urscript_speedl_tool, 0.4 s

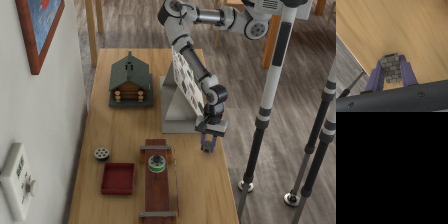R 182 1058 1105, -6 98 -19, -95 0 31, 27. Base. Camera 1094, 2 63 78, 100 -3 0

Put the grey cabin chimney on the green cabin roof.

speedl(in_tool([0.041, -0.003, 0.010, 0.18, 0.01, -0.88]), a=5)
rq_move(255)
set_base([0.000, 0.000, 0.000])
